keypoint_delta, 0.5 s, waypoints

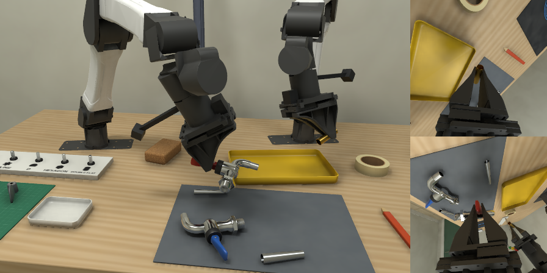R 3 308 610, 49 87 9, 6 -13 99, 13. L 275 287 720, 21 95 -25, 32 -31 -90, 13. Camera 404, 0 38 93, 100 0 0

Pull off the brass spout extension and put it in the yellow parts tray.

R617547513525468435537477412 L471534526471516533459503504
